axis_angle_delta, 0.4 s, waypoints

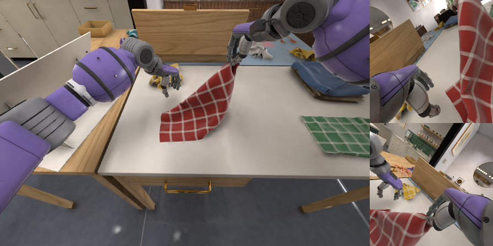R 612 -151 1033, 20 6 -98, 94 28 21, 0, tips 16 44 122, 22 57 125, 4 54 124, -12 52 122. L 673 54 876, 2 -2 -100, -79 61 -3, 47, tips 15 -16 124, 21 -78 125, 4 -78 125, -13 -78 122. Base. Head 0 50. Camera 180 0 1249, 64 0 -77, 0 -100 0

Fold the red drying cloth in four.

right position: 0.0 0.2 -0.5; rotation: -0.01 -0.02 -1.00 1.3; thumb: 0.1 0.9 -0.4; index: -0.1 -0.9 -0.3; middle: 0.0 -0.2 -0.1; ring: 0.0 0.0 0.0
left position: -1.3 -4.2 -2.9; rotation: 0.00 0.21 0.98 2.3; gripper: 4.2; thumb: 0.0 -0.4 0.0; index: 0.0 0.2 0.0; middle: 0.0 0.1 0.0; ring: 0.0 0.1 0.0
base: 0.0 0.0 0.0
head: 0.1 -0.2
